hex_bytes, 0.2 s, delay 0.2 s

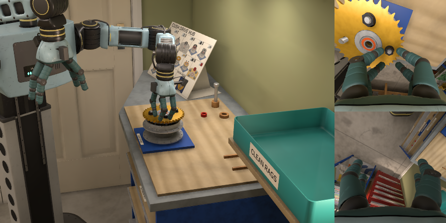R -277 413 1046, 0 100 0, 72 0 69, 112, tips 19 -66 131, 19 66 131, -19 66 131, -19 -66 131. L -16 648 1407, -6 100 -3, 46 0 -89, 25, tips 19 20 131, 19 -21 131, -19 -20 131, -19 20 131. Base. Camera 785, 0 41 91, 100 0 0

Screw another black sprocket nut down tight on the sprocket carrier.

80080080080080080000080080080080080080080080080080080080080B8617F97A78072B1C82800800800800800800800800800800800800800800800
